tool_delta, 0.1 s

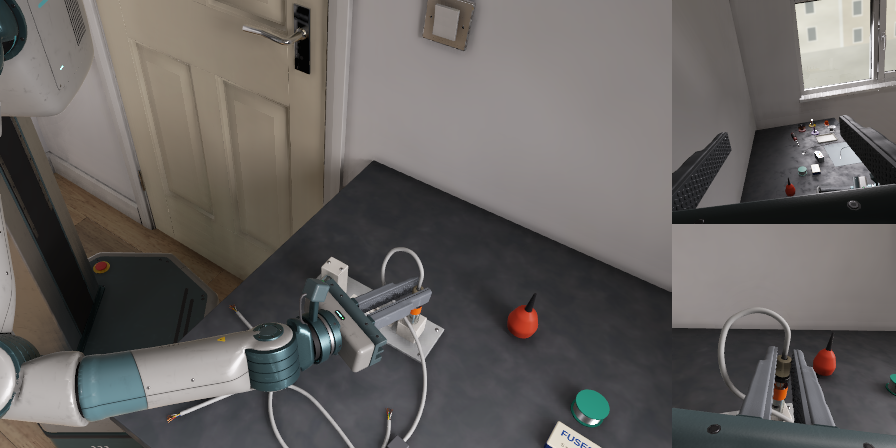R 147 679 549, 81 15 56, 57 -1 -82, 17. L -86 235 838, 79 7 -61, -62 0 -79, 128. Camera 1575, 2 70 71, 100 -3 0

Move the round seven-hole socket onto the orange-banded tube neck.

R484500502500498500483 L500500502500500500500
